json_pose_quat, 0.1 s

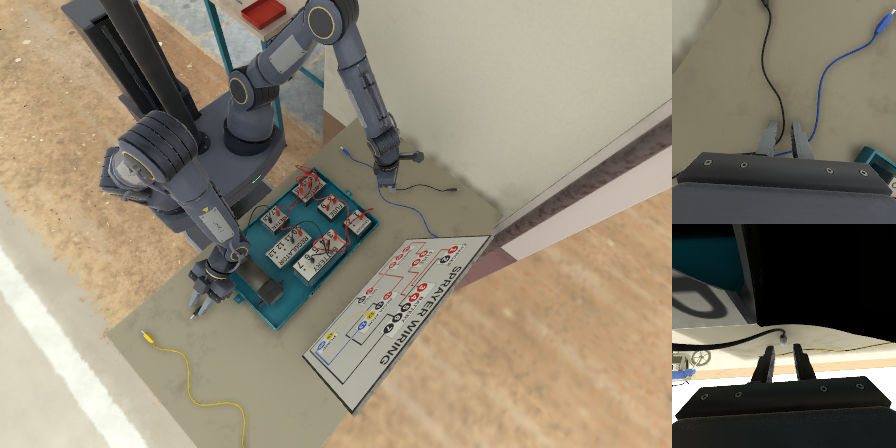R 369 -311 30, 4 -76 -65, 100 6 0, 26. L 509 347 27, 28 16 -95, 50 -86 0, 20. Base. Camera 689 -186 946, -22 31 -93, 73 68 5
{"right": {"position": [0.369, -0.311, 0.030], "rotation": [0.304, 0.622, 0.662, -0.288], "gripper": 0.026}, "left": {"position": [0.509, 0.347, 0.027], "rotation": [0.043, -0.952, -0.258, -0.158], "gripper": 0.020}, "base": [0.000, 0.000, 0.000]}

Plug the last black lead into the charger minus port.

{"right": {"position": [0.369, -0.311, 0.031], "rotation": [0.306, 0.623, 0.661, -0.286]}, "left": {"position": [0.508, 0.348, 0.037]}}
